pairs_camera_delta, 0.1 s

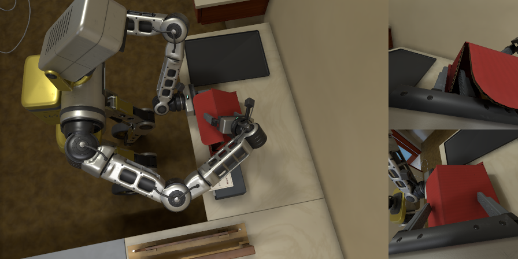R 97 -48 1116, -39 -32 86, 92 -4 40, 110. L 79 -128 1198, 98 -18 13, 21 91 -35, 26. Base. Camera 1204, -1 -32 -95

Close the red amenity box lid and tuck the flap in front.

R: position x=+0 y=+0 z=+0 rotation rx=-0.1 ry=-0.1 rz=+0.1 | L: position x=+0 y=+0 z=+0 rotation rx=-0.2 ry=+0.3 rz=-0.1 grip=+10 | base forward=+0 left=+0 turn_left=+0.0
